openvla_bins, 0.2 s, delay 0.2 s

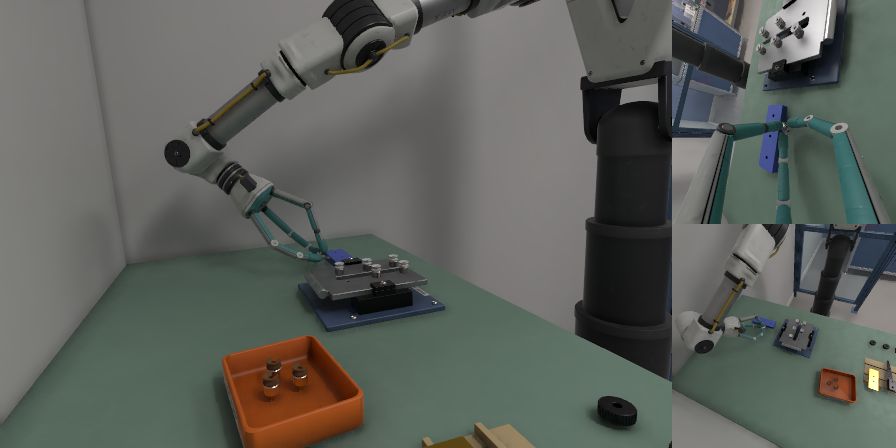R -31 54 772, 76 64 -5, -61 74 29, 10, tips 0 -9 198, 11 5 199, -11 6 199. Base. Camera 1111, -6 -98 -19

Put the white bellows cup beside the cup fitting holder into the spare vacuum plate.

127 107 124 128 128 128 0 128 128 128 128 128 128 128 128 128 128 128 128
